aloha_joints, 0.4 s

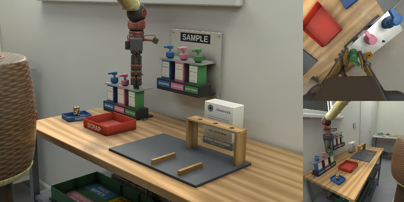R joints -26 53 21 56 1 49 -130, 707 339 169, 0 2 -100, 42 91 2, 33. Torso joints 422. Base. Camera -69 -1326 517, 44 87 -23, 89 -45 1
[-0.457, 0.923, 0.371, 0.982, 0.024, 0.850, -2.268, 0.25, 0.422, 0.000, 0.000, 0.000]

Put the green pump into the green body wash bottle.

[-0.456, 0.923, 0.373, 0.984, 0.024, 0.846, -2.269, 0.20, 0.422, 0.000, 0.000, 0.000]
